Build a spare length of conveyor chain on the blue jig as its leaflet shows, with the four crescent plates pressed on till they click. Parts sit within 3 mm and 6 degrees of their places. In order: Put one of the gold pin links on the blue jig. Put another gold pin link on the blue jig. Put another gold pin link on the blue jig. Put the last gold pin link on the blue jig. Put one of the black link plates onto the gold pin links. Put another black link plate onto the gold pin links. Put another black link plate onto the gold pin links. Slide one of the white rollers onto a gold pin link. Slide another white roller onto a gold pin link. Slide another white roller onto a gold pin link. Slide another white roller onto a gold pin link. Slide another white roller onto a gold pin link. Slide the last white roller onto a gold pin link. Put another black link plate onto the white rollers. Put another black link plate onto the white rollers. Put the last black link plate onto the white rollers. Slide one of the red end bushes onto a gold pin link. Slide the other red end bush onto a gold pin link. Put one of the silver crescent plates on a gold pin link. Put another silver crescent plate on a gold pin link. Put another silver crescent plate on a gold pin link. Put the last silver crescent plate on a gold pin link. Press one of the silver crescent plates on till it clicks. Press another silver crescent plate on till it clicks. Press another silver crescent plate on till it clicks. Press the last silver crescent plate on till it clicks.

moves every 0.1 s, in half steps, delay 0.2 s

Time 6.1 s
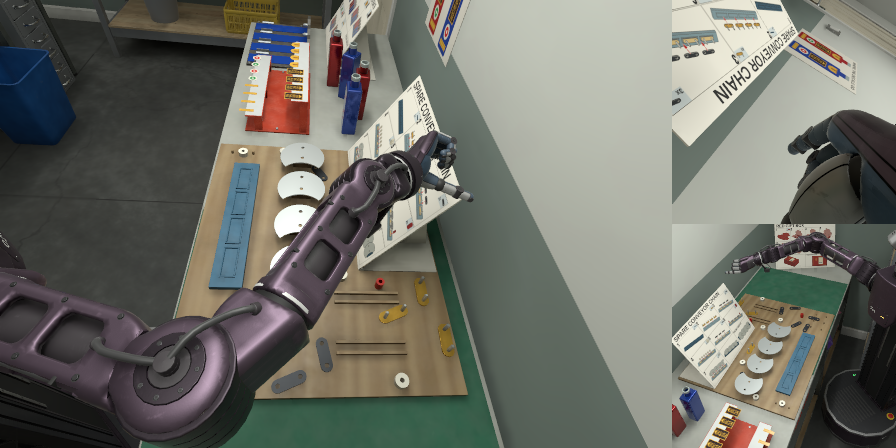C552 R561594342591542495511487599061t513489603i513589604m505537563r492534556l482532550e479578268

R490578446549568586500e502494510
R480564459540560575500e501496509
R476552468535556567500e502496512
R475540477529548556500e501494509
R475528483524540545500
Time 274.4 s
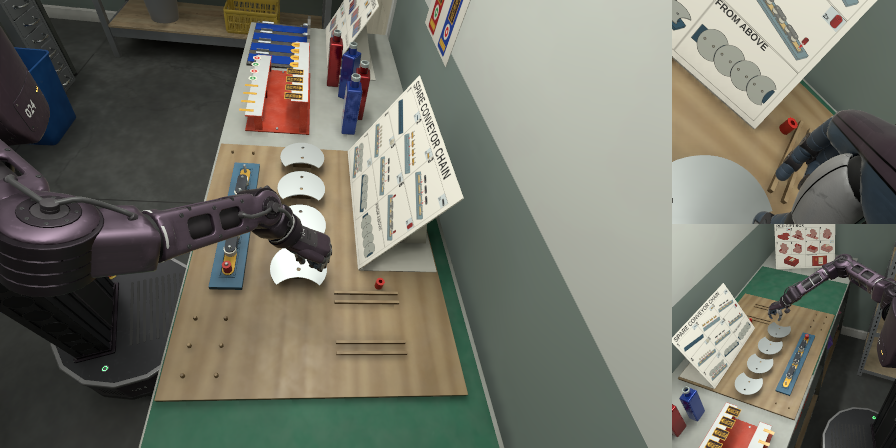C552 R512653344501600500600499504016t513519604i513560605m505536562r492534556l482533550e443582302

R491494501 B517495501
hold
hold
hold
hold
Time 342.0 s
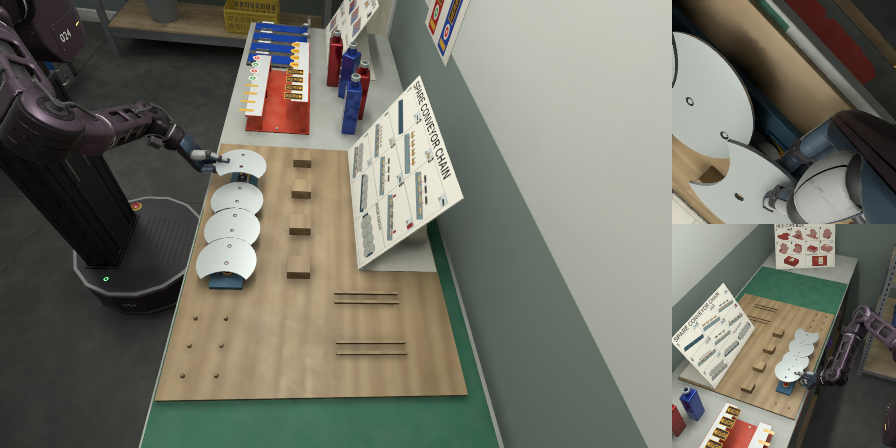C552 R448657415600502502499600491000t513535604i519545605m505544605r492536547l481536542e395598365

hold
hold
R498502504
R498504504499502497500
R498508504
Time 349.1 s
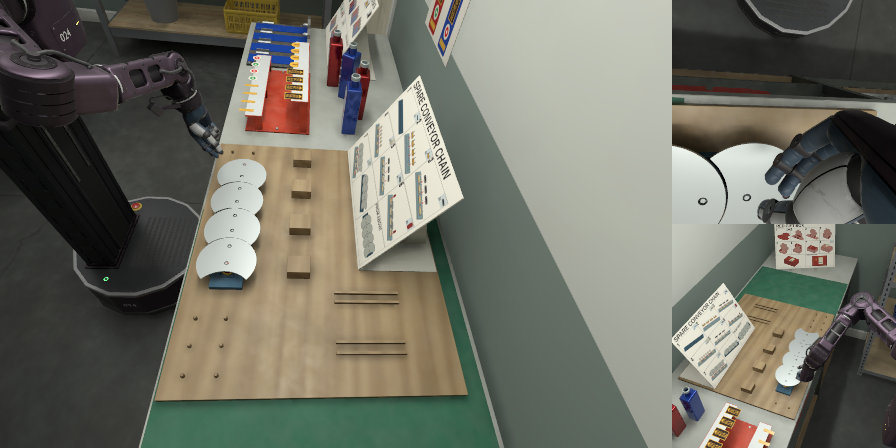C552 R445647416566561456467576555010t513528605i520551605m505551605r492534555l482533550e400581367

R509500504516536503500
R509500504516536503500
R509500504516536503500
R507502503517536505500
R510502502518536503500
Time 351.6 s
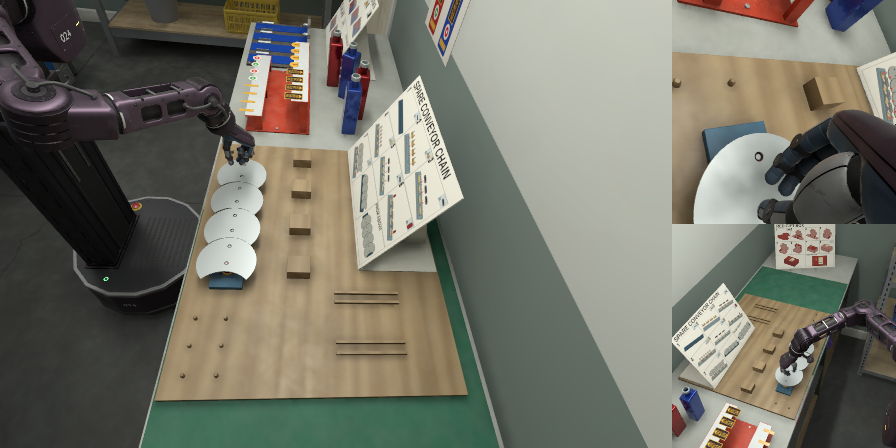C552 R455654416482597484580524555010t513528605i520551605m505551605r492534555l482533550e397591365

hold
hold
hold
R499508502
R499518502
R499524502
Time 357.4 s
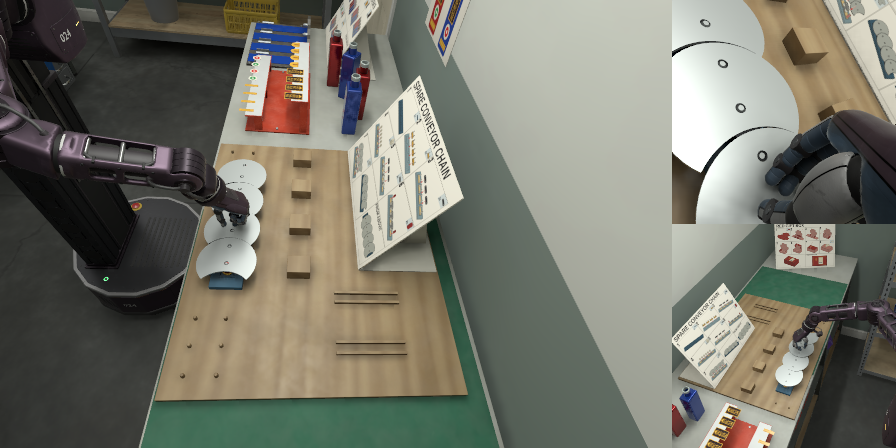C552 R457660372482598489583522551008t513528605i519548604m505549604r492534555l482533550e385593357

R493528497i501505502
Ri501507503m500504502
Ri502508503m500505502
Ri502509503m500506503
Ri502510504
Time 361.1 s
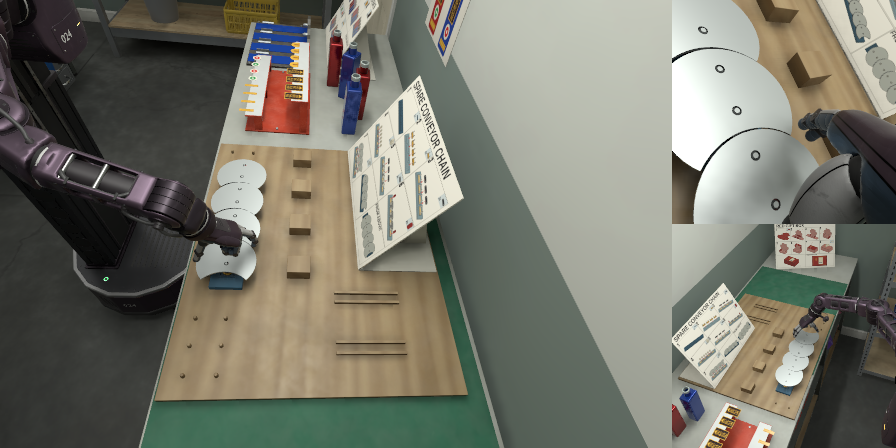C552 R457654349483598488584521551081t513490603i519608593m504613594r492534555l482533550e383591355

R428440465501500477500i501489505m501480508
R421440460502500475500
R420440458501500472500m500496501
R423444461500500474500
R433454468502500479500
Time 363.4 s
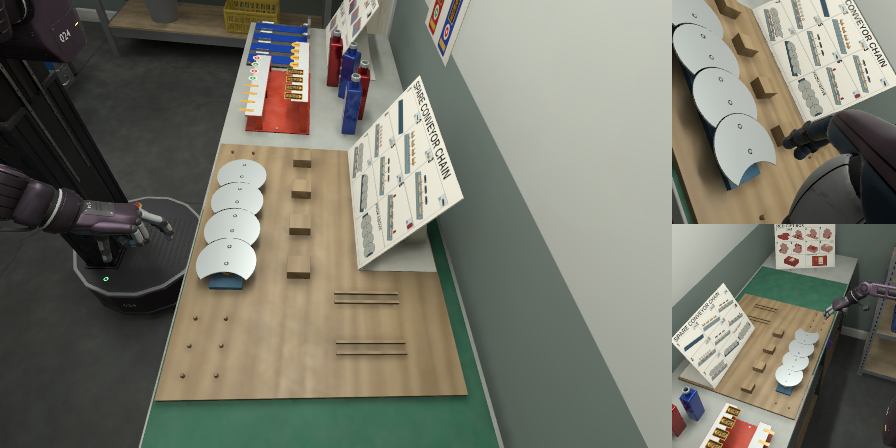C552 R429631334515598489586493551081t513490603i520589604m505590605r492534555l482533550e342576345

hold
hold
hold
hold
hold
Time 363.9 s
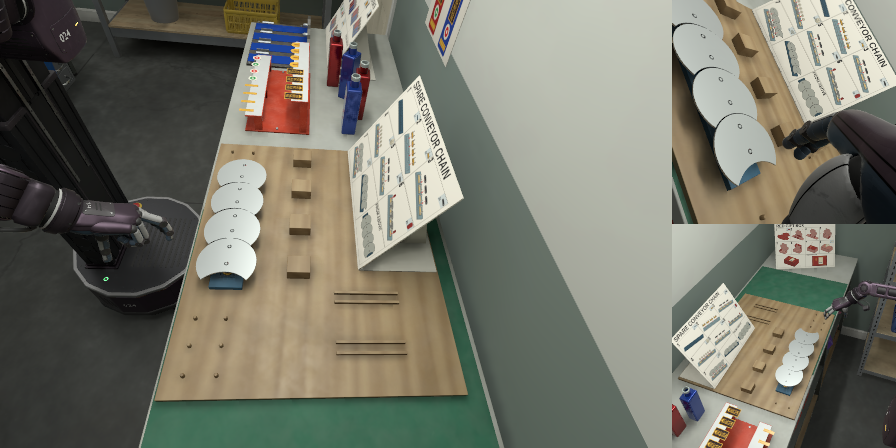C552 R429631334515598489586493551081t513490603i520589604m505590605r492534555l482533550e342576345

done
